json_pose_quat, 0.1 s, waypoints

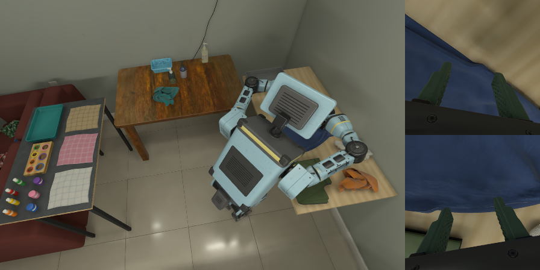R 542 -77 935, 1 0 -100, 100 0 1, 56. L 541 149 933, 0 1 -100, 100 1 0, 56. Base. Camera -568 -291 2207, 32 45 -83, 79 -62 -4
{"right": {"position": [0.542, -0.077, 0.935], "rotation": [0.002, 0.706, 0.708, 0.005], "gripper": 0.056}, "left": {"position": [0.541, 0.149, 0.933], "rotation": [0.002, -0.705, -0.709, -0.005], "gripper": 0.056}, "base": [0.000, 0.000, 0.000]}

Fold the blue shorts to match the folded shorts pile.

{"right": {"position": [0.541, -0.076, 0.935], "rotation": [0.003, 0.706, 0.708, 0.005]}, "left": {"position": [0.541, 0.150, 0.933], "rotation": [0.002, -0.705, -0.709, -0.004]}, "base": [-0.004, 0.030, -0.064]}
